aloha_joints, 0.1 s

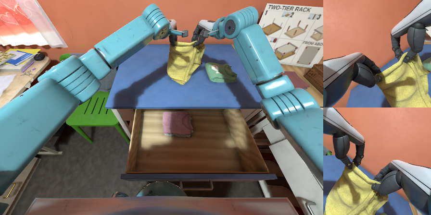R joints 74 22 -35 77 38 -61 24, 745 -155 977, 33 26 -91, 92 12 37, 0, tips 14 40 123, 20 54 125, 3 56 125. L joints 91 -1 -64 55 31 -53 53, 748 -60 977, 33 -27 -91, -92 11 -37, 0, tips 13 -43 122, 21 -54 124, 5 -55 125. Torso joints 211. Base. Head 0 55. Camera 182 0 1254, 57 0 -82, 0 -100 0
[1.584, -0.012, -1.124, 0.955, 0.545, -0.919, 0.922, 0.00, 0.013, -0.043, 0.122, 0.021, -0.054, 0.124, 0.005, -0.055, 0.125, 1.286, 0.385, -0.614, 1.337, 0.661, -1.059, 0.424, 0.00, 0.014, 0.040, 0.123, 0.020, 0.054, 0.125, 0.003, 0.056, 0.125, 0.211, 0.000, 0.000, 0.000, -0.001, 0.959]

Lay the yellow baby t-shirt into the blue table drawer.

[1.539, 0.012, -1.135, 1.022, 0.501, -0.928, 0.965, 0.00, 0.019, -0.071, 0.107, 0.020, -0.035, 0.115, 0.005, -0.044, 0.119, 1.231, 0.404, -0.613, 1.390, 0.641, -1.046, 0.445, 0.00, 0.019, 0.071, 0.107, 0.020, 0.033, 0.115, 0.004, 0.044, 0.120, 0.211, 0.000, 0.000, 0.000, -0.002, 0.958]
